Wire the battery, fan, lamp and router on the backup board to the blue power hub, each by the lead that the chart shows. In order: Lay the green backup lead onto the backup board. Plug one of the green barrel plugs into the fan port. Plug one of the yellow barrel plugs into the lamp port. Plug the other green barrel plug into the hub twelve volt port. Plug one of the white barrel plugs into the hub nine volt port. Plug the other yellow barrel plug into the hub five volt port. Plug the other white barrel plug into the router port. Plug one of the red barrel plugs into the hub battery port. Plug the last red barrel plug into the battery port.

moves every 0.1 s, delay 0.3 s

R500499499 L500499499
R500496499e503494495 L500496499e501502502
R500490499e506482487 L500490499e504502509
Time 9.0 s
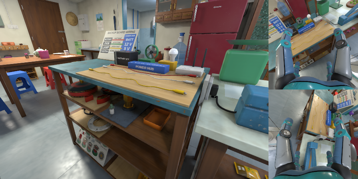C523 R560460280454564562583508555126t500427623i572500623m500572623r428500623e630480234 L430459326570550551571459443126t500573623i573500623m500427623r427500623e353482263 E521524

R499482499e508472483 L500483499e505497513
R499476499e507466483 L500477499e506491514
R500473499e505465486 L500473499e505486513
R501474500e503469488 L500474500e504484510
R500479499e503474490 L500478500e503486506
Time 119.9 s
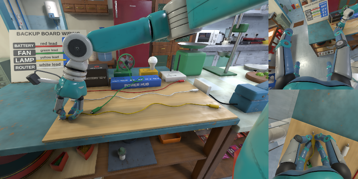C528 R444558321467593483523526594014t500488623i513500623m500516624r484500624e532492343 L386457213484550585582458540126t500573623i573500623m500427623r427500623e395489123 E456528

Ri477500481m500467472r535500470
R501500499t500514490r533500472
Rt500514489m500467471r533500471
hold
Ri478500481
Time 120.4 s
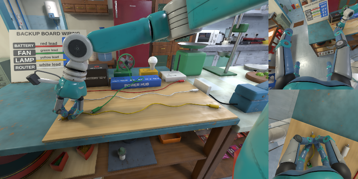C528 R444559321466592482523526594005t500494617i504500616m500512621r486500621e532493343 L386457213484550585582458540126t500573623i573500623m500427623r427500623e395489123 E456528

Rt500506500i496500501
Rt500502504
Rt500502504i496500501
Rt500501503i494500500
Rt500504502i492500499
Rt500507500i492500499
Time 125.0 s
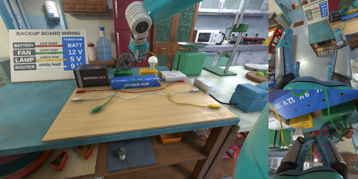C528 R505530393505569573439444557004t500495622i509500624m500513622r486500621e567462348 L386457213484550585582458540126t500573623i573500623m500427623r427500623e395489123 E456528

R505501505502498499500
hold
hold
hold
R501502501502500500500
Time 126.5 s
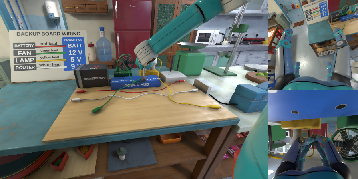C528 R511543406504545589432436536004t500495622i509500624m500513622r486500621e566473349 L386457213484550585582458540126t500573623i573500623m500427623r427500623e396489123 E456528

hold
hold
hold
R500506500
R501509500500500500500
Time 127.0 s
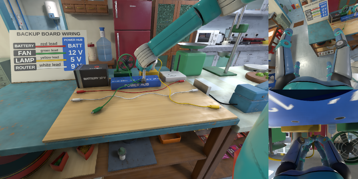C528 R511545406504546589433435536004t500495622i509500624m500513622r486500621e565475349 L386458213484550585582458540126t500573623i573500623m500427623r427500623e396489124 E456528

R501512501e496504500
R501514501
R501514502499500499500
hold
R503512503
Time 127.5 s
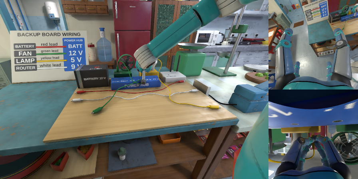C528 R510546406504545589433435536003t500496621i509500624m500513622r486500621e564476350 L386458213484549585582458540126t500573623i573500623m500427623r427500623e396489124 E456528

R503511503
R503508503
R503505503
R503502503
R503501503
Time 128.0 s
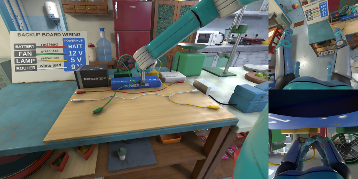C528 R510546406504545589433435536003t500496621i509500624m500513622r486500621e564476350 L386458213484549585582458540126t500573623i573500623m500427623r427500623e396489124 E456528

hold
R502501502
hold
hold
hold
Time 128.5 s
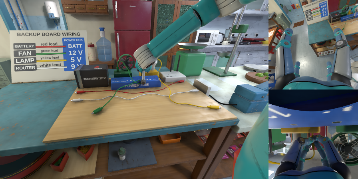C528 R510546406504546589433436536003t500496621i509500624m500512622r486500621e564476349 L386458213484550585582458540126t500573623i573500623m500427623r427500623e396489124 E456528

R502504502497500500500
R502507502494500500500
R501509502494500500500
R501512502
R502512502497499500500
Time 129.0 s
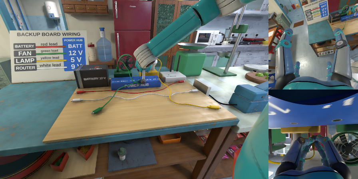C528 R510546406504548588433436538003t500496621i509500624m500512622r486500621e565475349 L386458213484550585582458540126t500573623i573500623m500427623r427500623e396489124 E456528

R502512501
R502512502497500499500
R502511502
R502508501
R502505501
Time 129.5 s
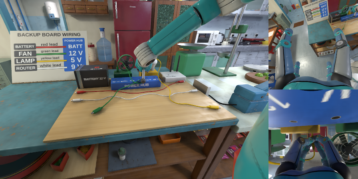C528 R510546406504550587433437539003t500496621i509500624m500513622r486500621e565475350 L386458213484549585582458540126t500573623i573500623m500427623r427500623e396489124 E456528

R502503502
R502501501
R502501501
hold
hold
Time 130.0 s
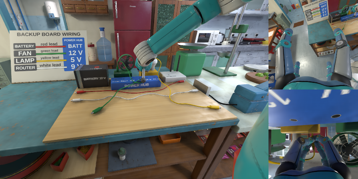C528 R510546406504551586433438540003t500496621i509500624m500513622r486500621e565474349 L386458213484550585582458540126t500573623i573500623m500427623r427500623e396489124 E456528

R501506500505500500500
R501510498511500499500
R501513497509500499500
R501514499505500500500
hold
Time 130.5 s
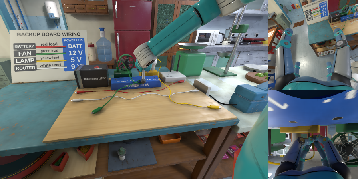C528 R510546406504546589433436536003t500496621i509500624m500512622r486500621e565475349 L386458213484550585582458540126t500573623i573500623m500427623r427500623e396489124 E456528

hold
R503510502498500499500
hold
R503506502e497497501
R503503502e498495501
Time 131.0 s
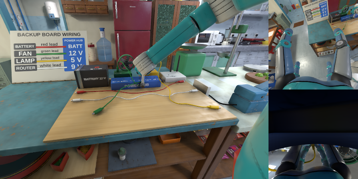C528 R510547405504538592433433530001t500497621i509500624m500512621r485500622e563480349 L386458213484550585582458540126t500573623i573500623m500427623r427500623e396489124 E456528

R503501502e502498500
R503499502
hold
hold
hold
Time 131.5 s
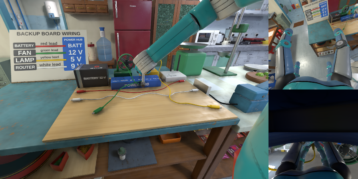C528 R510546405504539592432433531001t500498621i509500624m500512621r485500622e562478349 L386457213484550585582458540126t500573623i573500623m500427623r427500623e395488124 E456528

R502502501
R501505501
R501507501
R501509501
hold
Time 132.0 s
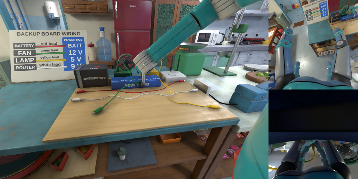C528 R510546405504539592432433531001t500498621i509500624m500512621r485500622e563478349 L386457213484550585582458540126t500573623i573500623m500427623r427500623e395489124 E456528

hold
R503508501
hold
R503504501
R503501502
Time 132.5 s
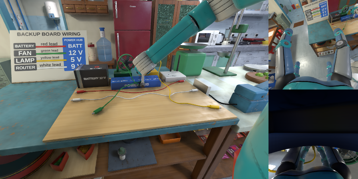C528 R509547405504538592432433530001t500498621i509500624m500512621r485500622e562479350 L386458213484550585582458540126t500573623i573500623m500427623r427500623e395489124 E456528

R502499502
R502497501
hold
hold
hold
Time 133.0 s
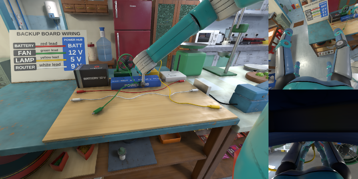C528 R510546405504539592432434531001t500498621i509500624m500512621r485500622e563478349 L386457213484550585582458540126t500573623i573500623m500427623r427500623e396489124 E456528

hold
R501497501
R501496501
R500496500
hold
hold
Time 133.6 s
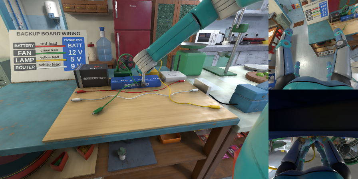C528 R510546405504540592432434532001t500498621i509500624m500512621r485500622e563477349 L386457213484550585582458540126t500573623i573500623m500427623r427500623e396489123 E456528

hold
R500498500
R500497500
R500493500
R500490499
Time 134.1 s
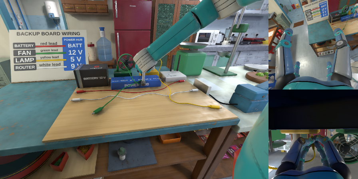C528 R510545405504540592432434532001t500498621i509500624m500512621r485500622e563477349 L386457213484550585582458540126t500573623i573500623m500427623r427500623e395489123 E456528

R498488495498502502500
R495488491496504503500
R491490484494505505500
R487493478492507507500e493494501
R485496474490509509500e490497501
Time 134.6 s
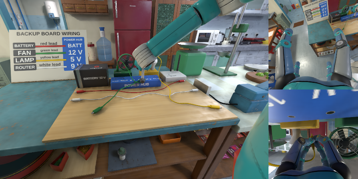C528 R509541403505542591434433534001t500498621i509500624m500512621r485500622e564475349 L386457213484550585582458540126t500573623i573500623m500427623r427500623e395489123 E456528

R483498472489510510500e489500501
R483500472489510511500e488500501
R482500471489510511500
R482500471489510510500
R482501471488510510500
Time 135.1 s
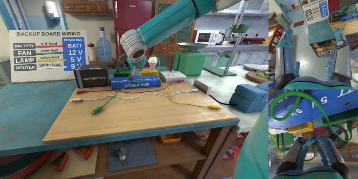C528 R502540390510558581451432555001t500497621i509500624m500512621r485500622e561473349 L386458213484550585582458540126t500573623i573500623m500427623r427500623e396489123 E456528

R483501472488510510500
R483501471489509510500
R484502471489510510500
R483502471488510511500e490505499
R483502472489510511500e490504499
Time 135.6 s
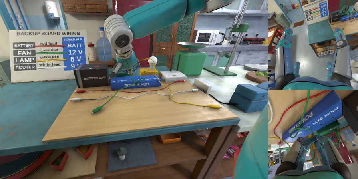C528 R492541374511576564476439576001t500497621i509500624m500512621r485500622e554474350 L386457213484550585582458540126t500573623i573500623m500427623r427500623e395488123 E456528

R483503472489510510500e491507499
R484504472488509510500e493508499
R483503472488509511500
R483503471489510511500
R484504471489510510500
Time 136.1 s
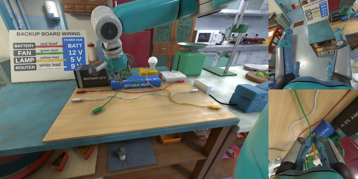C528 R482543358505589544502455589001t500497621i509500624m500512621r485500622e549478349 L386458213484550585582458540126t500573623i573500623m500427623r427500623e396489123 E456528

R484505471488509510500
R483505472488509511500
R483506471489510511500
R484506471489510510500
R484506471489510510500e497513497
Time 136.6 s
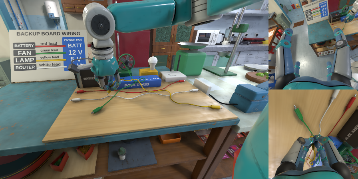C528 R473546342493597524526479594001t500497621i509500624m500512621r485500622e547483348 L386457213484550585582458540126t500573623i573500623m500427623r427500623e396489123 E456528

R484506471489510510500
R484507471489509511500
R484507472489509511500
R486506475490508509500
R488505479491507508500
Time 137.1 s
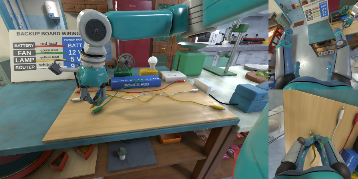C528 R463550326477597506545505589001t500497621i509500624m500512621r485500622e544491346 L386457213484550585582458540126t500573623i573500623m500427623r427500623e396489123 E456528

R492504485494505506500
R495502491496503503500
R498500495
hold
hold
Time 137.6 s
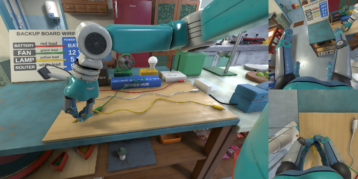C528 R456553314463593495554526580001t500497621i509500624m500512621r485500622e544501343 L386457213484550585582458540126t500573623i573500623m500427623r427500623e395489123 E456528

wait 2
R500500500
R500502500500500501500
R500504500
R501506500
R500507500501500500500
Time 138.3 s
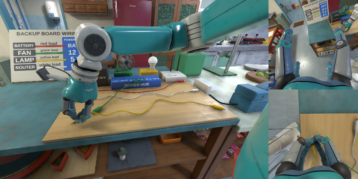C528 R456554314463593494554527580001t500497621i509500624m500512621r485500622e544502343 L386457213484550585582458540126t500573623i573500623m500427623r427500623e396489123 E456528

R500507500
R500505500
R500506500500500500500
hold
hold
